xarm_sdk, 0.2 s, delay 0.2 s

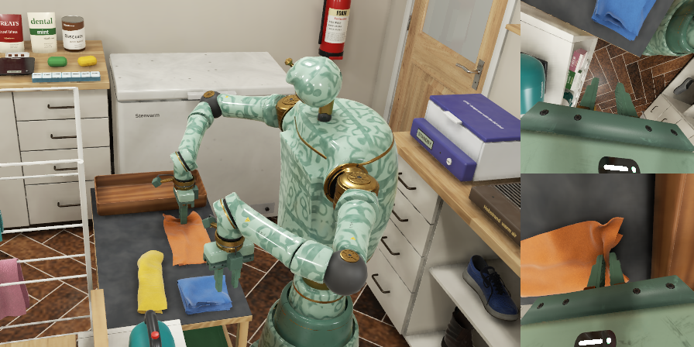R 417 -214 13, 1 6 -100, 2 -100 -6, 9. L 402 295 170, 0 0 -100, -98 -17 0, 31. Base. Camera 712 1372 1132, -28 -82 -50, -96 28 8
right.set_servo_cartesian([417.0, -214.0, 13.5, -176.7, -0.4, 0.9])
right.set_gripper_position(73)
left.set_servo_cartesian([401.5, 295.3, 169.6, 179.8, -0.1, -80.0])
left.set_gripper_position(238)
base.move(0.0, 0.0, 0.0)

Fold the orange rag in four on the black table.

right.set_servo_cartesian([416.0, -209.4, 12.2, -176.2, -0.2, 0.9])
right.set_gripper_position(25)
left.set_servo_cartesian([401.9, 295.7, 169.3, 179.8, -0.1, -80.0])
base.move(-0.1, 0.0, 0.0)
